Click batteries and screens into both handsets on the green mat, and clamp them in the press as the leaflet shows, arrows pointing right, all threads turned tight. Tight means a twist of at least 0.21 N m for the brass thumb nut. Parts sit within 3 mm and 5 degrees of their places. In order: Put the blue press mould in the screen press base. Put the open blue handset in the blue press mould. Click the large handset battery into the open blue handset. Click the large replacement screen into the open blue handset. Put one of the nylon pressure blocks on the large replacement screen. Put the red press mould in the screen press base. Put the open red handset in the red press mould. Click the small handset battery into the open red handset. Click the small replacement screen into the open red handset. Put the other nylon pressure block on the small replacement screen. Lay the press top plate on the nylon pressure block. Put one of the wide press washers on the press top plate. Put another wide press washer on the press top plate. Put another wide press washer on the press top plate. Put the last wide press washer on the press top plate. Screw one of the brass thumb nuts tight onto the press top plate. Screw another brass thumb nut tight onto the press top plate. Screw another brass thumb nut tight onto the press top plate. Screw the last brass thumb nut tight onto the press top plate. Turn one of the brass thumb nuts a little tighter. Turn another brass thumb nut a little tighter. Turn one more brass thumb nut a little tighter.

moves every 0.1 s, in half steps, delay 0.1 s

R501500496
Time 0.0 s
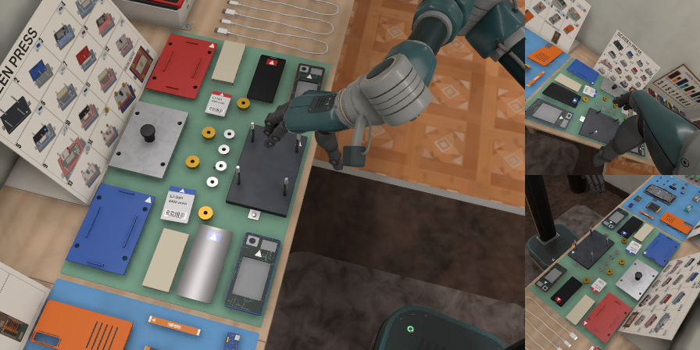C561 R520694373500600500408500540096t515488623i521606624m504606625r487607622l472604602e588666431

B504497502
B513491509
R500500500 B525482518
B536474525
R496502504 B543469529
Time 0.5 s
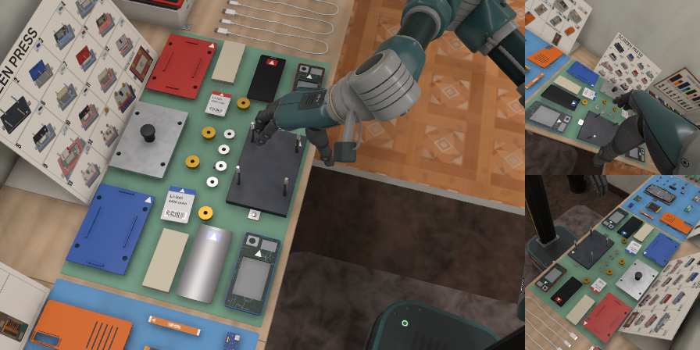C561 R510694378500600500406500535096t515488623i521606624m504606625r487607622l472604602e578666438

B546468531
B543471529
B535476524
B524483517
B511492509
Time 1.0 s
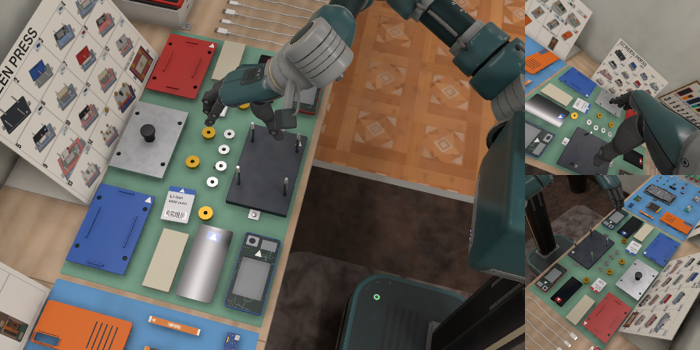C561 R493694386500600500404500527096t515488623i521606624m504606625r487607622l472604602e553665452

hold
hold
hold
hold
hold
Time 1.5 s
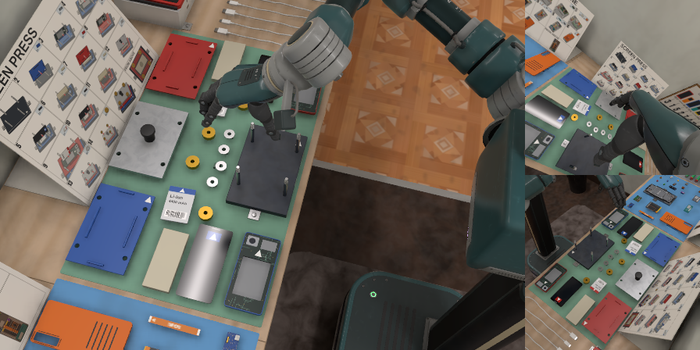C561 R494694385500600500404500526096t515488623i521606624m504606625r487607622l472604602e553666452

hold
hold
hold
R503502497
R501512499e501514501
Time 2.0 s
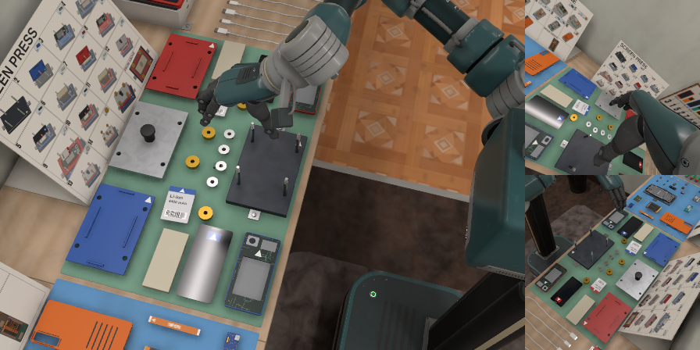C561 R494694385500600500404500526096t515488623i521606624m504606625r487607622l472604602e553666452

R501528499e501530501
R501542499e500546500
R500552497e500552503
R501554496e500552503
R503550497e500548503
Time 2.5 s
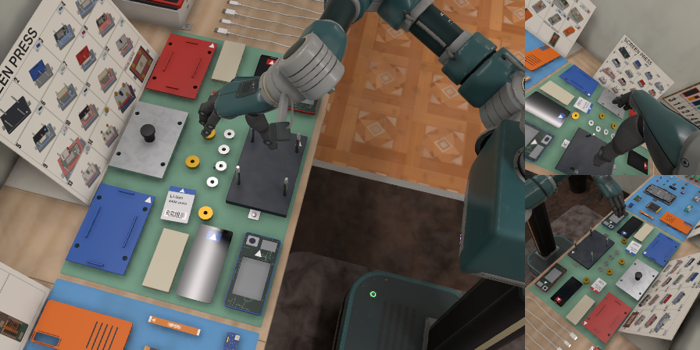C561 R493705386500600500404500526096t515488623i521606624m504606625r487607622l472604602e553676452

R503540497e501540501
R501538499e501540501
R503536497e500542500
R503536497e500542500
R501526496e501534499
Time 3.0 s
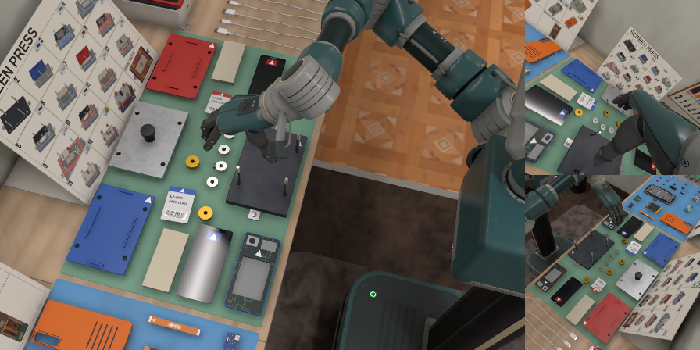C561 R494716386500600500404500527096t515488623i521606624m504606625r487607622l472604602e553687452

Re500518497
hold
hold
hold
R501502499
hold
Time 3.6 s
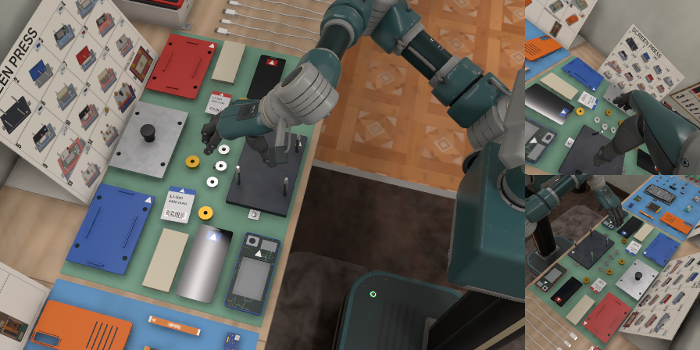C561 R493717385500600500404500527096t515488623i521606624m504606625r487607622l472604602e553689452

Rt500496499i500505498m500502499r500501500
Rt500488494i500514493m500509495r500506497l500502498
Rt500481489i500518489m500516490r500512493l499507495
Rt501481486i500516488m500516488r500520486l498516487
Rt501486489i500515487m500515488r500515489l497519483
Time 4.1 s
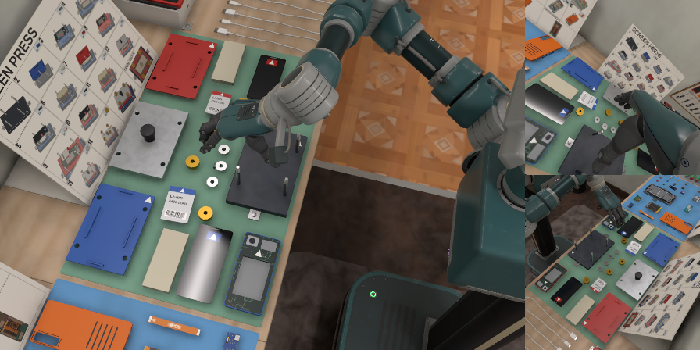C561 R493717385500600500404500526096t515474616i521618619m504618619r487615617l472606601e553689452

Rt499493493i500507492m500510492l498514486
Rt497497497i500505494r500506494
Rt498499499r500504496l499504495
R498498496t501503502i500495504m500496503r500495504l502496504
R481490491t502509507i500489509m500490508r500490509l502495506
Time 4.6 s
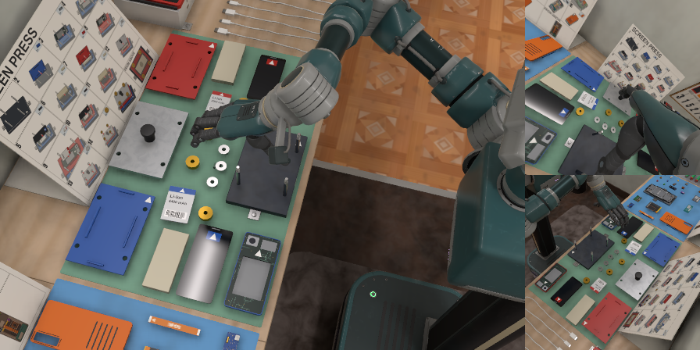C561 R493717385500600500404500526096t513464607i521629607m504630609r487630605l470622587e553689452

R460488485t501512509i500489509m500489509r500489509
R435502476t500508506i500499500m500499500r500496503l500499501
R419522470t500516508i500493503m500496501r500497501l500498501
R409536469t500498499i500498502m500497502
R406540469t500497498i500498502m500497503r500499501
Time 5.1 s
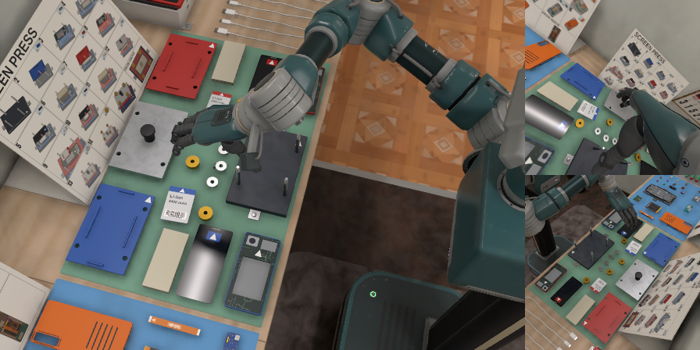C561 R479719381501600500404501526096t515480618i521618616m504621615r487619614l472616593e544690442

R406542469t500495498i500501501m500498503
R406542467500500503500t500507503i500495502m500498501
R406542467t501525508i500486505m500492502
R406542467t500504502i500498501m500498501
R405544468t500493498i500505498m500502500
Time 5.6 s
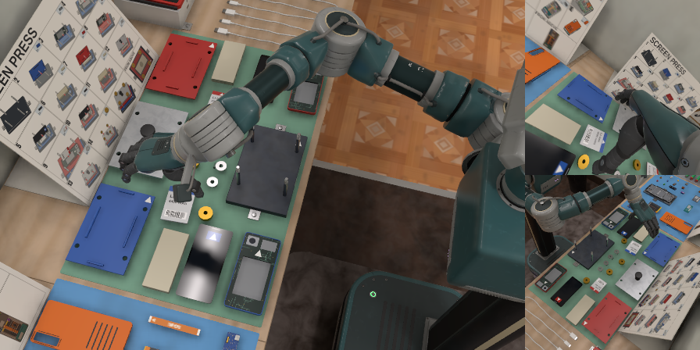C561 R452731372501600500404501526096t515491621i521608621m504613619r487619615l472615594e534695425

R406544469t500486495
R414552471502500504500
R426558474
R447564482
R465560488
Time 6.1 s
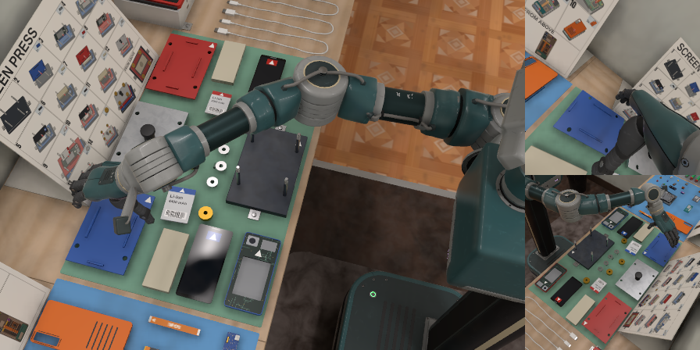C561 R432744366501600501403501526096t515477617i521617617m504618619r487619615l472615594e528702401

R484554494
R494540497
R500522500
R501506499
hold
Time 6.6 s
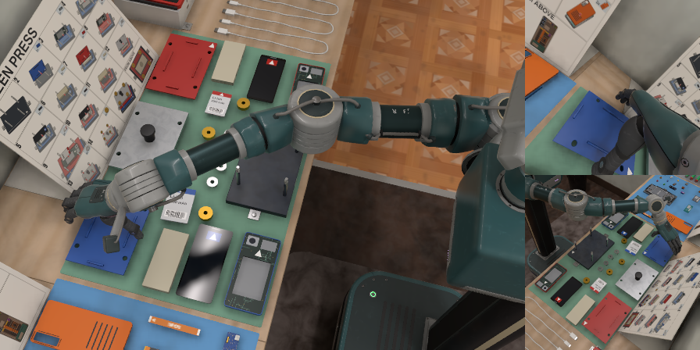C561 R429754365500600501403500526096t515477617i521617617m504618619r487619615l472615594e528706397

R504500498
hold
hold
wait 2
R504498498
R507498498
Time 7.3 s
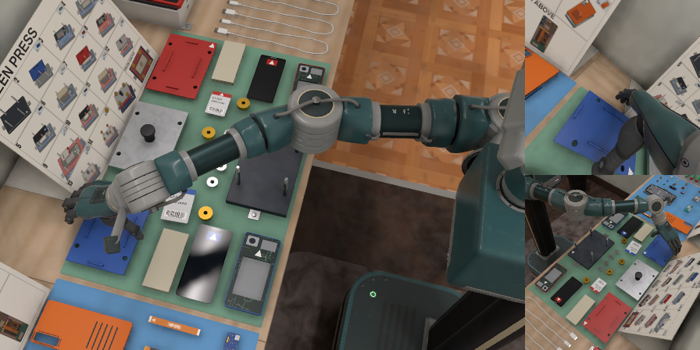C561 R429754365500600501404500526096t515477617i521617617m504618619r487619615l472615594e528706397

hold
R504498498
hold
hold
R506520497
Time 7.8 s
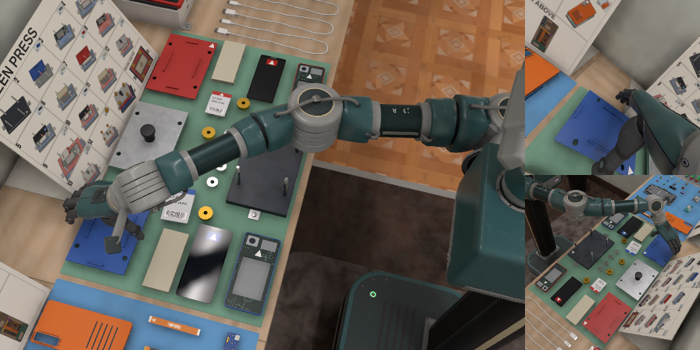C561 R429754365500600501404500526096t515477617i521617617m504618619r487619615l472615594e528706398

R507538495
R506542497
R504528498
R506516500
hold
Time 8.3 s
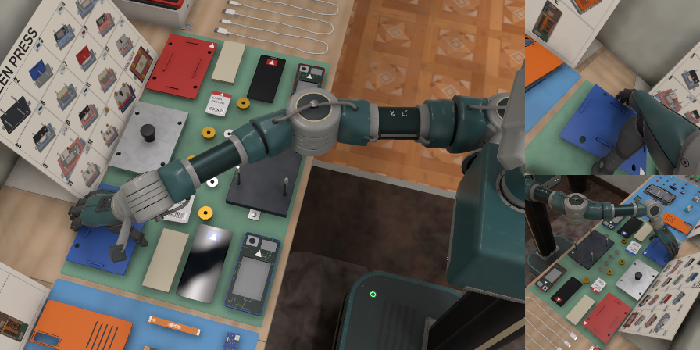C561 R430762365500600501404500526096t515477617i521618617m504618619r487619615l472615594e528710399

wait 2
Rt500505503m500495503r500495503l500498502
hold
Rm500494503r500495503l500498502
Rm500501499r500495503l500496504
Rt500500499i500498501m500499500r500499500l500495504
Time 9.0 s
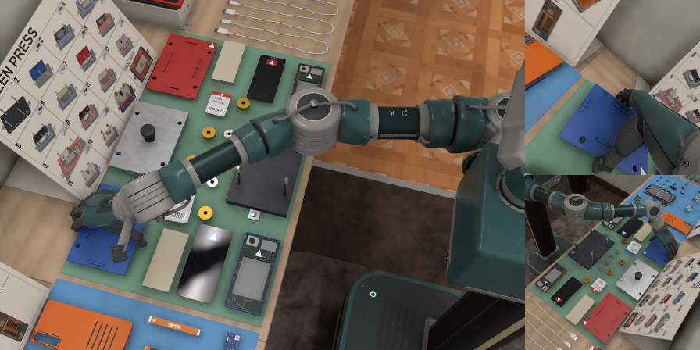C561 R430762365500600501403500526096t515481619i521617617m504614621r487614618l472612596e528710399

Rt500507502i500494503m500496501r500498501
Rt500514504i500491504m500493502r500497501
Rt500516505i500491503
Rt500516504i500491503m500493502r500496501l500499501
Rt500516504l500498502
Rm500493502
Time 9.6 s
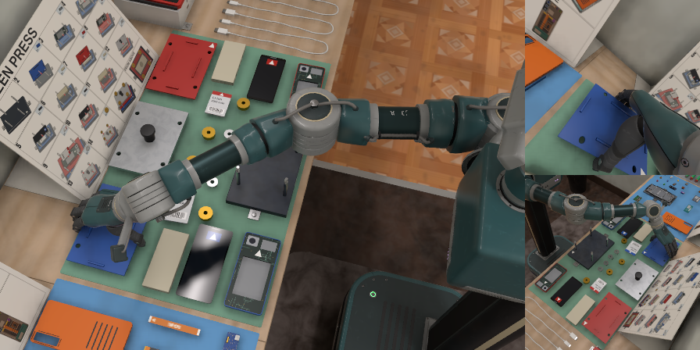C561 R430762365500600501403500526096t515483620i521614619m504613621r487613618l472608600e528710399

Rr500497501
hold
R501492499
R501480499
R501458499500500500500
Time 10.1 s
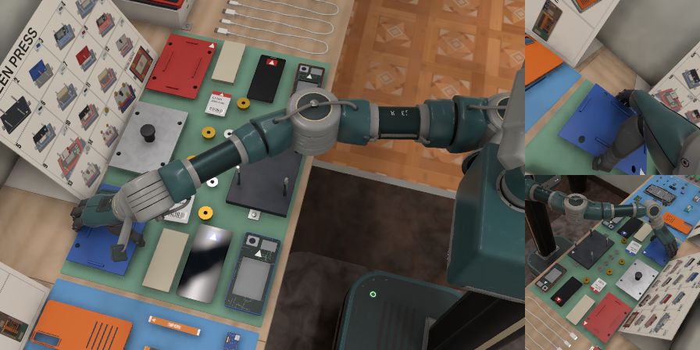C561 R430761365500600501403500526096t516484620i521614619m504613622r487613618l472606601e528710398

R506436500
R520426507
R549430520t498515504i500491504r501497501
R577448534e520482609
R593468543
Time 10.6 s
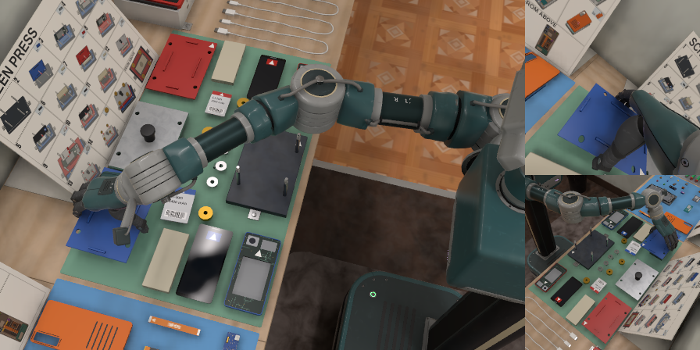C561 R438745368499600501403499526096t516483620i521614619m504613622r488613618l472606601e530702412

R600484544
R603490544
R603494544
R601494543
R601492543
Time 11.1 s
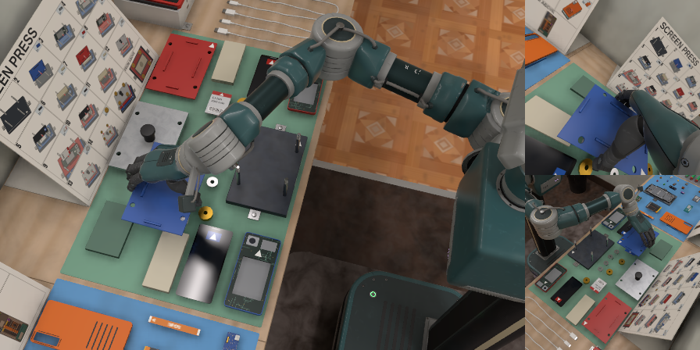C561 R463741380498600501404498526096t516483620i521614620m504613622r488613618l472606601e541700439

R601492543
R601492543
R600492542
R598492540
R597492542
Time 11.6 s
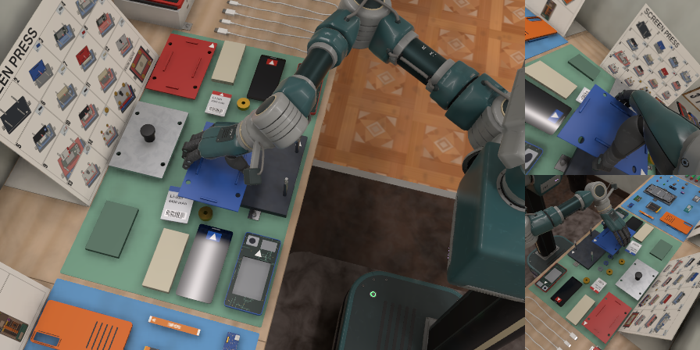C561 R488739392498600500404498526096t516483620i521614620m504613622r488613618l472606601e556700457

R590494538
R578498533t498516503m501494501r500496502
R561504525
R543512518
R527514508t498514503m500493502r500494502
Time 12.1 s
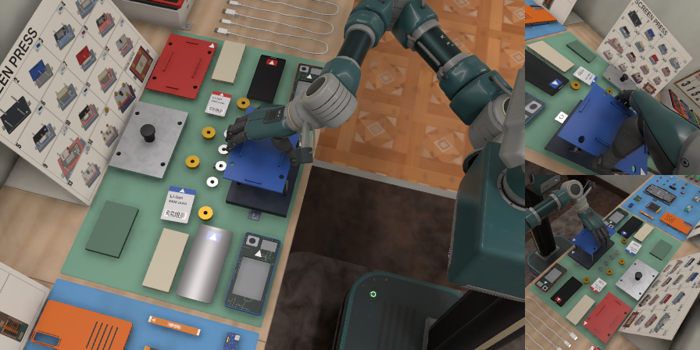C561 R507740400499600501404498526096t516484620i521614619m504614622r488614618l472606601e569700467

hold
hold
hold
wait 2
R500498497
hold
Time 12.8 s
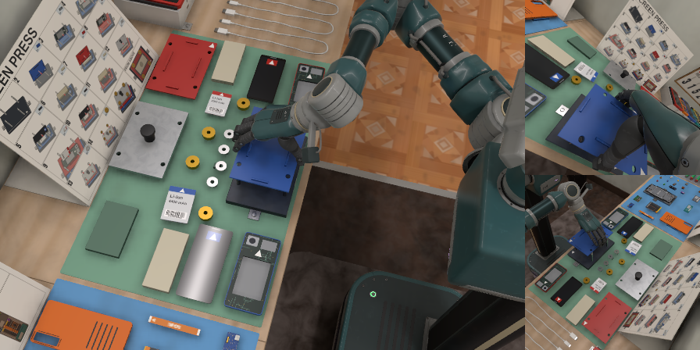C561 R507741401499600501404499526096t516484620i521614619m504613622r487613618l472606601e570701468

hold
hold
R501502499499498501500
R499506499
R499512499497498500500
R500516497
